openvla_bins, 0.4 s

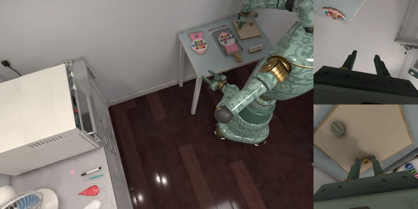R 686 -649 1790, 7 42 91, -21 89 -39, 32. L 334 -200 1453, -61 -59 54, -77 60 -22, 52. Base. Camera 1428, -8 -42 -91

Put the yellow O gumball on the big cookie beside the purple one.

128 128 127 128 128 128 36 128 128 128 128 128 128 120 128 128 128
